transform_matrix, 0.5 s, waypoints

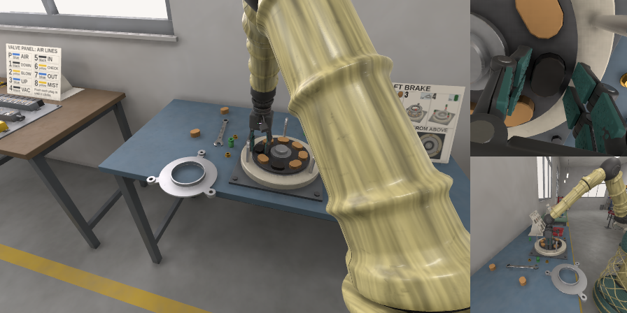R 817 -320 75, -1 -1 -100, 52 86 -1, 48. Base. Camera 133 -24 609, 75 -22 -62, -28 -96 0
matrix: -0.855 0.518 -0.007 0.817 0.518 0.855 -0.009 -0.320 0.002 -0.012 -1.000 0.075; gripper: 0.048
base: 0.000 0.000 0.000

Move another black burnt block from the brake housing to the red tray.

matrix: -0.856 0.517 -0.006 0.817 0.517 0.856 -0.009 -0.322 0.000 -0.011 -1.000 0.074; gripper: 0.000
base: 0.000 0.000 0.001
